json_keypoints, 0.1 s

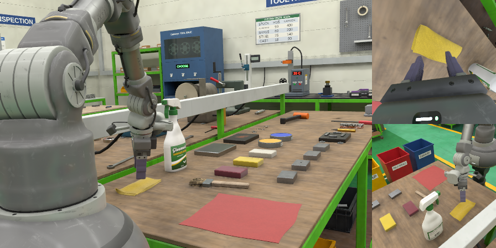R 535 254 918, 15 25 -96, 69 67 29, 56. Camera -303 -473 1213, 83 54 -14, 54 -84 -5
{"arm": {"points": [516.9, 224.3, 1032.4, 509.3, 229.0, 906.9, 561.5, 279.5, 928.5]}}

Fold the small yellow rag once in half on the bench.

{"arm": {"points": [509.4, 237.6, 1032.0, 495.5, 234.4, 907.0, 557.4, 275.3, 922.0]}}
